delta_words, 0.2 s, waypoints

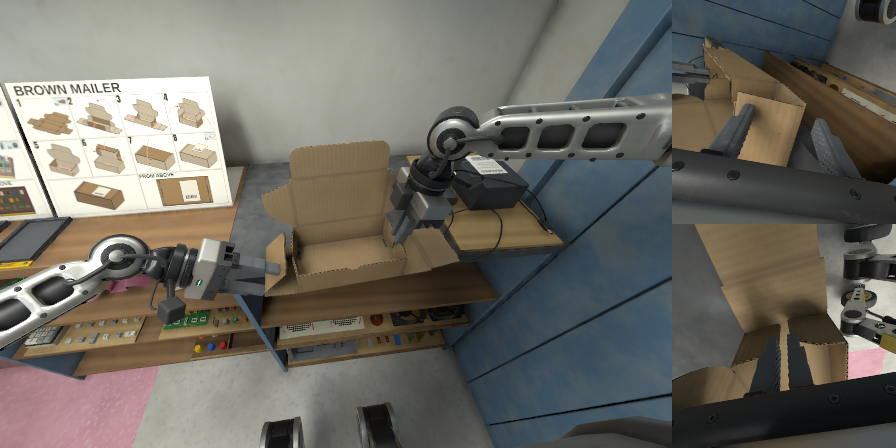R 127 352 314, -18 98 -2, 17 1 -99, 9. L -132 387 230, 82 55 15, -54 84 -10, 63. Base. Camera 1235, 0 72 70, 100 0 0

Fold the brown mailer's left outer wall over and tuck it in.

R right 1 down 9 tipaway 0 open 2 L right 14 up 17 away 3 tipright 3 close 13 B500500500
